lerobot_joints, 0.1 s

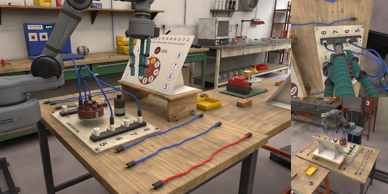R joints 5 21 22 74 -44 109 -14, 504 -211 265, -16 -10 -98, -72 -67 18, 36. Torso joints 732. Base. Camera -46 -970 446, 58 76 -29, 79 -61 -1
{"j1.pos": 5.4, "j2.pos": 21.2, "j3.pos": 21.7, "j4.pos": 74.0, "j5.pos": -44.5, "j6.pos": 109.5, "j7.pos": -14.1, "grip.pos": 28, "t1.pos": 732.3, "forward.pos": 0.0, "left.pos": 0.0, "turn_left.pos": 0.0}

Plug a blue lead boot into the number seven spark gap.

{"j1.pos": 11.1, "j2.pos": 19.0, "j3.pos": 30.4, "j4.pos": 70.3, "j5.pos": -48.8, "j6.pos": 111.9, "j7.pos": -22.9, "grip.pos": 28, "t1.pos": 732.3, "forward.pos": 0.0, "left.pos": 0.0, "turn_left.pos": 0.0}
